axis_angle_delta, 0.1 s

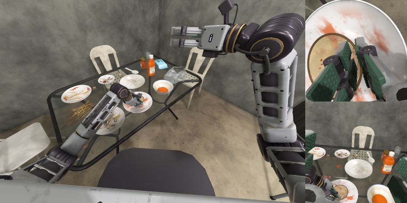R 531 -76 504, 69 70 -18, 67 -72 -21, 112. L 618 136 50, 40 -32 -86, -88 -38 -27, 10. Camera 106 5 617, 69 4 -72, 6 -100 0

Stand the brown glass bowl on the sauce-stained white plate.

right position: 0.0 0.0 0.0; rotation: -0.16 -0.99 -0.02 0.1
left position: 0.0 0.0 -0.1; rotation: 0.12 0.99 -0.03 0.1; gripper: 2.7
